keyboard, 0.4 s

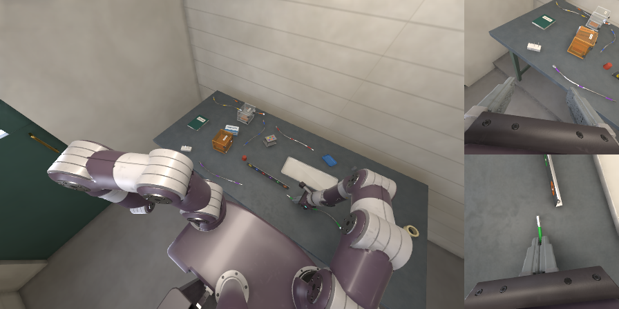R 370 894 280, -29 93 24, 63 -1 77, 4. L -302 694 331, 5 64 77, 100 2 -9, 94. Base. Camera 910, 0 83 56, 100 0 0

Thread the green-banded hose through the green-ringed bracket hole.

R> r13 x4
